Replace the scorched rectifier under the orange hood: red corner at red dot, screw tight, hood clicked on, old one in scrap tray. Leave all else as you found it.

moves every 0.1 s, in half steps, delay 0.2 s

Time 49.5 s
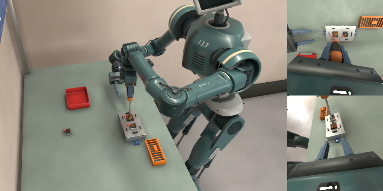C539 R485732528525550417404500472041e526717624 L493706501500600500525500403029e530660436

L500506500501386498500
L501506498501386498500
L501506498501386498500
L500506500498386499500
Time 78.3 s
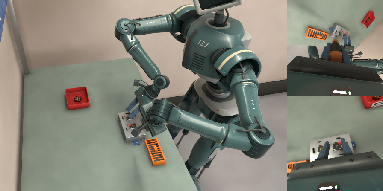C539 R491734499436574480467496594038e483656559 L510699446483582555452445568029e592666400

R475502480521474471494
R469504485519470470500
R463504489513466468500
R456502495506464471500
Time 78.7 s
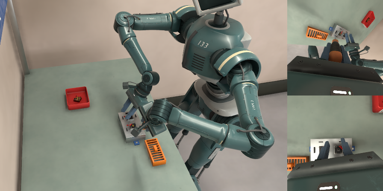C539 R486734495456589484448490585032e481651565 L510699446483582555452445568029e592666400

R447502503500464473500
R438502511493462475500e491508566
R427502521485462481500
R420500531481462486500
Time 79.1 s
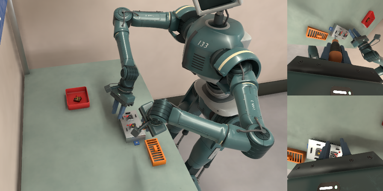C539 R473734496484595474425505565032e479651577 L510699446483582555452445568029e592666400

R417500543479466492500
R417498549476470497500
R422498554476474504500
R422498561476478510500
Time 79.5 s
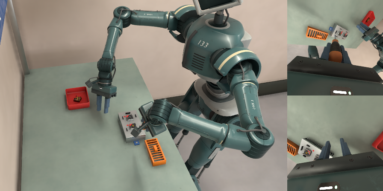C539 R455733504497590456412519544032e479658594 L510699446483582555452445568029e592666400

R425498566477482514500
R425498572479484517500
R428498575482486520500
R431498580483490522500
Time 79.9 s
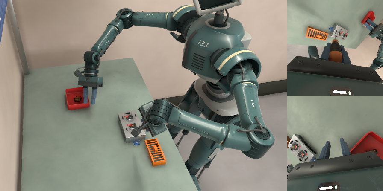C539 R441733516496582443407517531032e483666608 L510699446483582555452445568029e592666400

R437500580485492523500
R445506574488494521500
R459516557493496519500
R474528538496498513500
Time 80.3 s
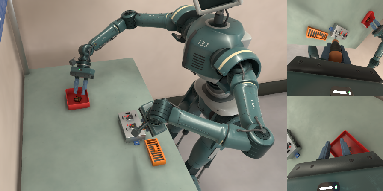C539 R427733533488573433403506524032e488672618 L510699446483582555452445568029e592666400

R488532521498500508500
R496526507
R500516500
hold
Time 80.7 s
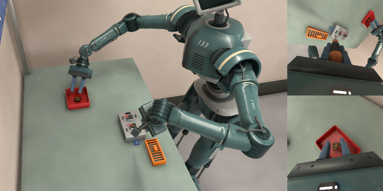C539 R423739538483571431403500524032e489677619 L510699446483582555452445568029e592666400

hold
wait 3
R500506500500500500494
R501514498
R502518499500498500494
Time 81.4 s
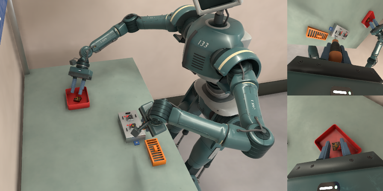C539 R423740538483571431403500524032e489677619 L510699446483582555452445568029e592666400

R502520499
R502518499
R501516498
R500510500
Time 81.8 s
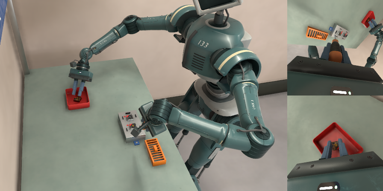C539 R423744538484571431403500523022e489680618 L510699446483582555452445568029e592666400

R500506500
R500502500500500500497
hold
hold
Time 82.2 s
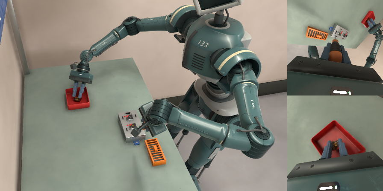C539 R423745538484571431403500523021e490681617 L510699446483582555452445568029e592666400

hold
hold
R500500500500500500497
hold
R499500502500500500497
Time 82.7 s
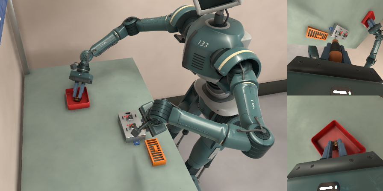C539 R423745538484571431403500523016e490681617 L510699446483582555452445568029e592666400

hold
R500500500500500500497
hold
R500500500500500500497
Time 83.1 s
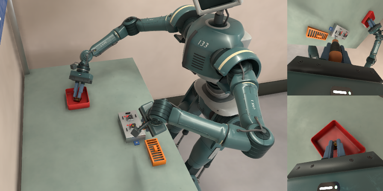C539 R423745538484571431403500523009e490681617 L510699446483582555452445568029e592666400

hold
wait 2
R500498500
R500494500
R500486500
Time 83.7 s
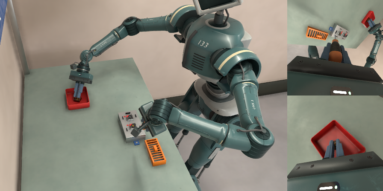C539 R423745538484571431403500523008e490681617 L510699446483582555452445568029e592666400

R500480500
R500470500
R500458500e497470512
R501448498
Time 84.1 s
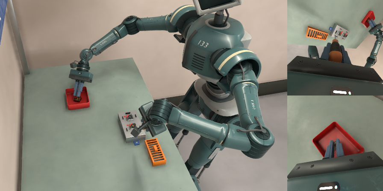C539 R423741538484571431403500523008e489678618 L510699446483582555452445568029e592666400

R501442498
R513448491500498500500
R532460482500494500500
R555476468500488500500
